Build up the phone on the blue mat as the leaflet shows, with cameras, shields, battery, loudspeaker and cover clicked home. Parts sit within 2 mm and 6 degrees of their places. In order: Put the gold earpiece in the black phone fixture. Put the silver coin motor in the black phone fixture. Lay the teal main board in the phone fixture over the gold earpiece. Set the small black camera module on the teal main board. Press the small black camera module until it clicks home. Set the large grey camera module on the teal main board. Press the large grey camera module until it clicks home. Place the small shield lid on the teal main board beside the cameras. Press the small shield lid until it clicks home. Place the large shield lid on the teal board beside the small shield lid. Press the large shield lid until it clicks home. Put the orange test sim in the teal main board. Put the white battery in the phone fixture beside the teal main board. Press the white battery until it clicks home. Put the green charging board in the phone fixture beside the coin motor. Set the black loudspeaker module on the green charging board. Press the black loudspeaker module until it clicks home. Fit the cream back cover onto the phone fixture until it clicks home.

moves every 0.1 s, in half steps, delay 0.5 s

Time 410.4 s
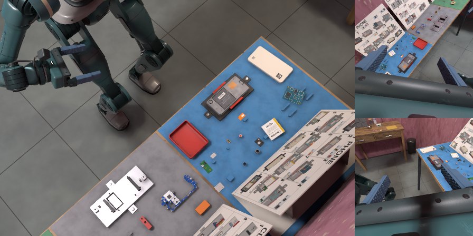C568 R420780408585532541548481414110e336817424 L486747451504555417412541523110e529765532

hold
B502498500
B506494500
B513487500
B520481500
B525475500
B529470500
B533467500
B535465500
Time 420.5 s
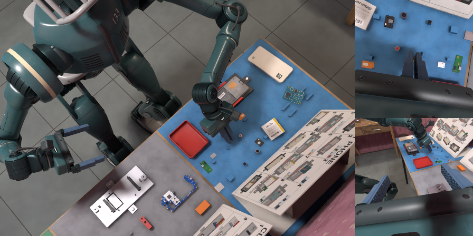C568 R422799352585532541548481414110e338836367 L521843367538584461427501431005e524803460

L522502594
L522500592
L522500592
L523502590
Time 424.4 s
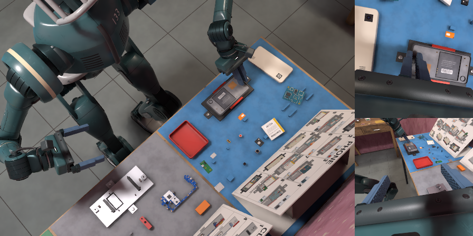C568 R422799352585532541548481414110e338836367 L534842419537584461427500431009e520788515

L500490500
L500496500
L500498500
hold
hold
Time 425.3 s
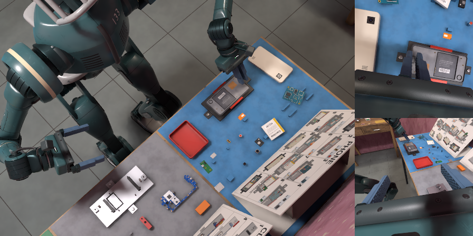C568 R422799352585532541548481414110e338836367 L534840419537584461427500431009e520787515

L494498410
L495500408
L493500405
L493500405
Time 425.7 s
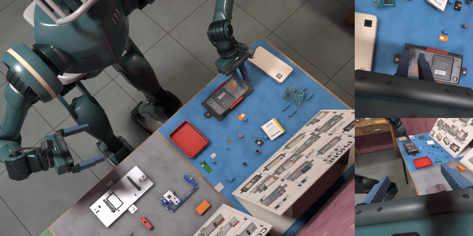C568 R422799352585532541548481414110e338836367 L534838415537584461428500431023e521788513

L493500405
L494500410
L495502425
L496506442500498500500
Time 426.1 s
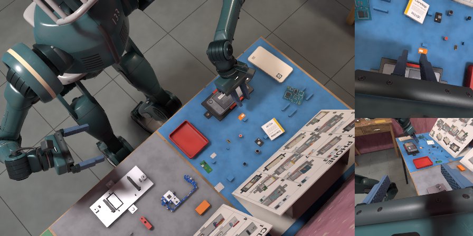C568 R422799352585532541548481414110e338836367 L533838399537584461427500431026e527794494

L498514468
L500518487
L500514500
hold
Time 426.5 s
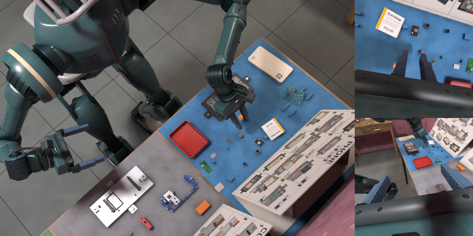C568 R422799352585532541548481414110e338836367 L532838379537584461427500431026e528799473

hold
hold
hold
L500500500500500500490
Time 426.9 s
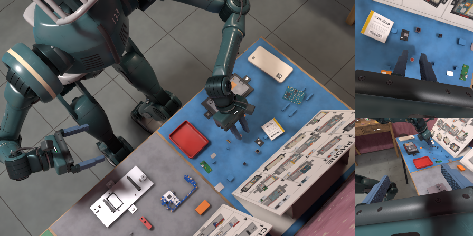C568 R422799352585532541548481414110e338836367 L531841371537584462428500430026e526800465

L502504501
L502506501
L501508503
L499508502501498498500
L500510500
L500510500
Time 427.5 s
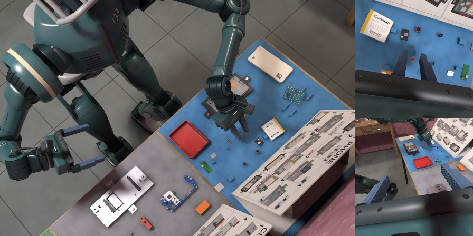C568 R422799352585532541548481414110e338836367 L531841371537584461428500431023e526801465

L500508500
L500506500e501496503
hold
L500502500
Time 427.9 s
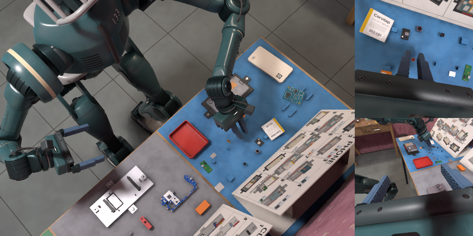C568 R422799352585532541548481414110e338836367 L531843371538584462428501430016e526801465

hold
hold
hold
L500500500500500500493
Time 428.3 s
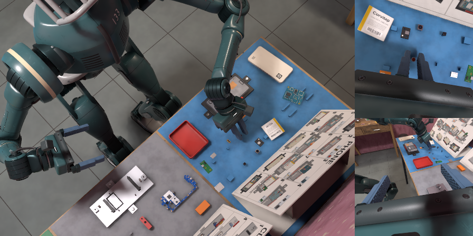C568 R422799352585532541548481414110e338836367 L531844371538584462429501430016e526802465

hold
hold
hold
hold
hold
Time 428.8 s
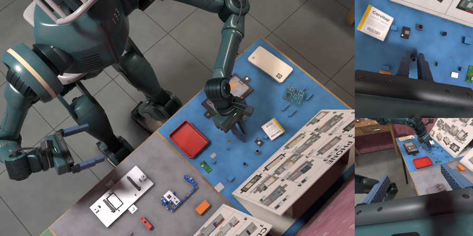C568 R422799352585532541548481414110e338836367 L531845371538584462429501430016e526801465

L489492494500500500514
L476486490
L459488482500502500500
L452496480
L461506485500502500500
L478510491
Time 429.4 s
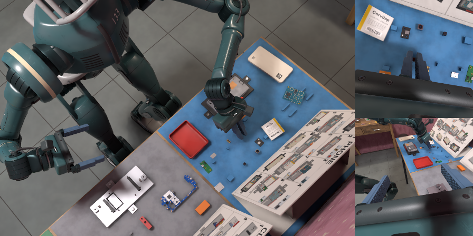C568 R422799352585532541548481414110e338836367 L531845371538584462429501430008e526801465

L491508497
hold
hold
hold
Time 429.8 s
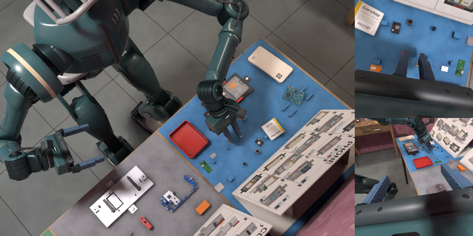C568 R422799352585532541548481414110e338836367 L524843368538584462428501430022e525802461

hold
hold
L502500501
hold
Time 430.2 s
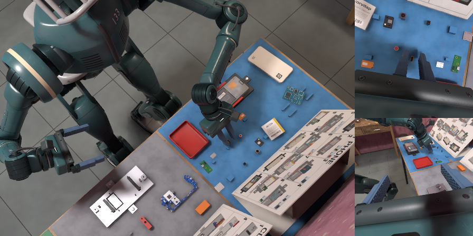C568 R422799352585532541548481414110e338836367 L521844367538584461428501431022e524803459

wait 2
L500502500500500500490
L500506500
L500510500
L500510500
L500508500
L500508500500502500500
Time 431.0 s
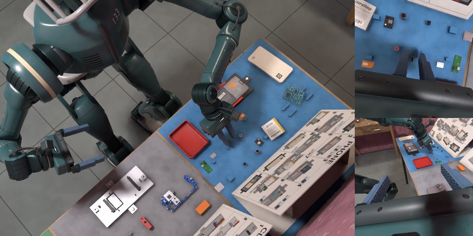C568 R422799352585532541548481414110e338836367 L521844367538584462428501431022e524803459

L500508500
L502508501
L500506500
L500504500
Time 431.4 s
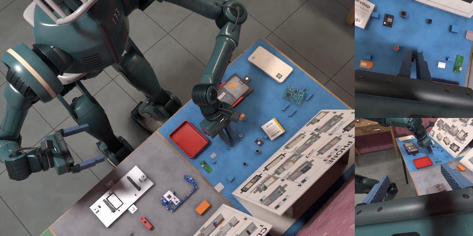C568 R422799352585532541548481414110e338836367 L521846367538584462428501431012e524804459

hold
hold
L500500500500500500495
hold
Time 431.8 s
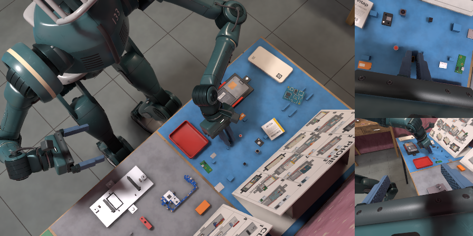C568 R422799352585532541548481414110e338836367 L521847367538584461427501431012e524804460

hold
hold
hold
hold
L500484500
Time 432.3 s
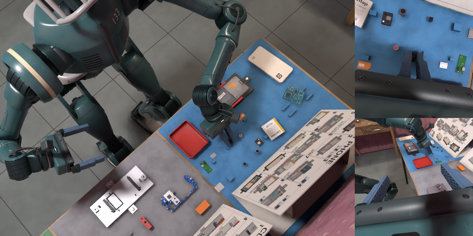C568 R422799352585532541548481414110e338836367 L521848367538584461427501431007e523805460

L501468504
L506454525
L513454551
L520470574
L522490587
L522500592
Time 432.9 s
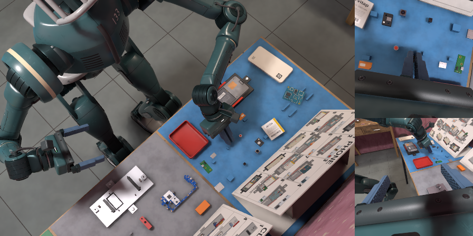C568 R422799352585532541548481414110e338836367 L521846367537584461427501431005e524804460

L522500594e503476600
L522500592
L524502592
L524502592
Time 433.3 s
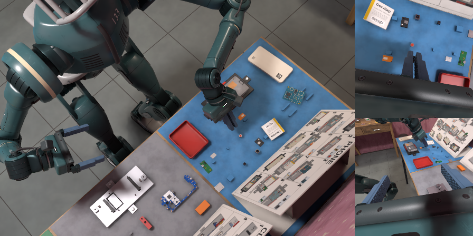C568 R422799352585532541548481414110e338836367 L524838379538584461427501431005e527800469

L523500590
L517502575
L513506557499498502500
L508512532
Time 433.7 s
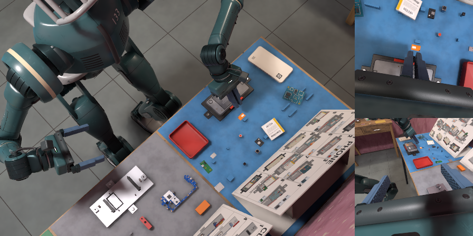C568 R422799352585532541548482414110e338836367 L529838398538584461427501431005e527796490

L506516515
L503512505502500501500
hold
hold
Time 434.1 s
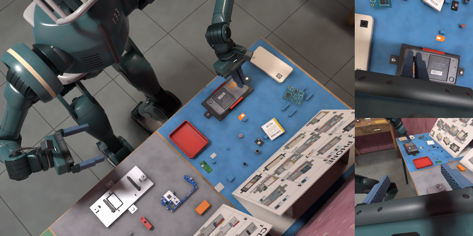C568 R422799352585532541548481414110e338836367 L533838416537584461427500431005e522789510

hold
hold
L499502497
L499504497
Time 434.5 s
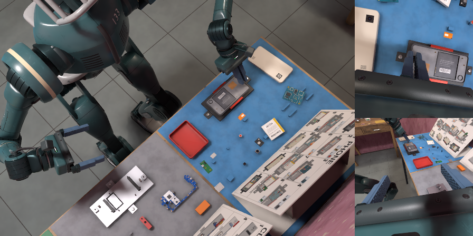C568 R422799352585532541548481414110e338836367 L534841419537584461428500431005e520787515

L500506500
L500506500
L500504500
L500504500
hold
L500504500
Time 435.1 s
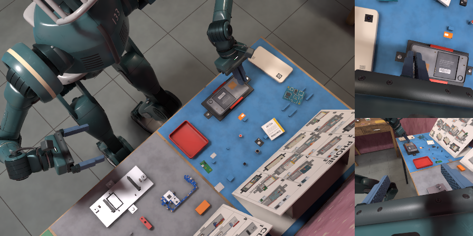C568 R422799352585532541548481414110e338836367 L534841419537585462428500431005e521787514

hold
L500502500
L500502500
L500504500
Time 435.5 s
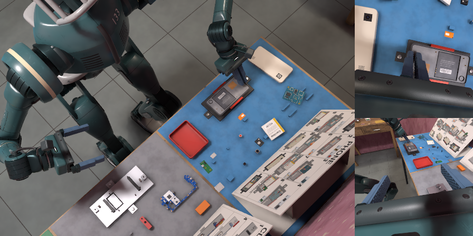C568 R422799352585532541548481414110e338836367 L534842419537585461428500431005e521788514

L500506500
L500500500
hold
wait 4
L500500500500500500504
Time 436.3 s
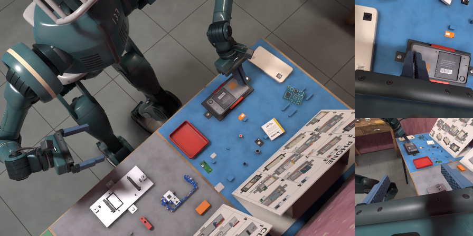C568 R422799352585532541548481414110e338836367 L534843419537585462428500431005e521788514

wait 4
L499498502
L499494502
L502492501
L501492498
L500494500
hold
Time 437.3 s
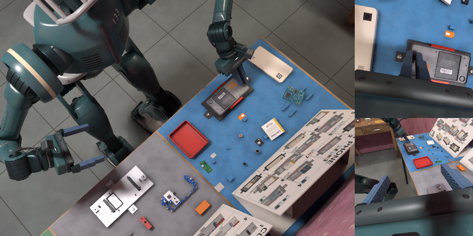C568 R422799352585532541548481414110e338836367 L534843419537585462428500431009e521788514

hold
hold
hold
hold
